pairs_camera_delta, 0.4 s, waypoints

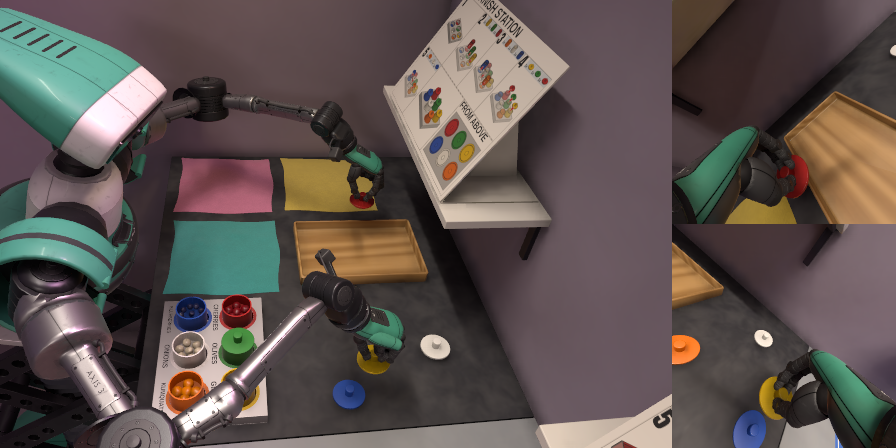R 69 233 993, -9 77 64, 97 -8 23, 9, tips 15 35 124, 24 58 125, 7 59 125, -10 43 56, -22 42 51. L 67 -72 1351, -9 76 65, -100 -5 -8, 8, tips 15 -33 124, 24 -53 125, 7 -59 125, -10 -43 56, -22 -42 51. Base. Camera 1694, 10 -77 -64

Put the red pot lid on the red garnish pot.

R: position x=-98 y=-9 z=-13 rotation rx=+1.4 ry=-12.2 rz=-9.6 grip=-9 thumb thumb_x=+1 thumb_y=+14 thumb_z=-5 index index_x=-2 index_y=-6 index_z=-2 middle middle_x=-1 middle_y=-7 middle_z=-4 ring ring_x=+0 ring_y=+0 ring_z=+0 little little_x=+1 little_y=-1 little_z=+1 | L: position x=-49 y=+39 z=-68 rotation rx=-1.2 ry=+9.7 rz=+8.6 grip=-8 thumb thumb_x=+0 thumb_y=-13 thumb_z=-4 index index_x=-1 index_y=+3 index_z=-1 middle middle_x=-1 middle_y=+10 middle_z=-5 ring ring_x=+0 ring_y=+0 ring_z=+0 little little_x=+1 little_y=+1 little_z=+1 | base forward=+0 left=+0 turn_left=+0.0
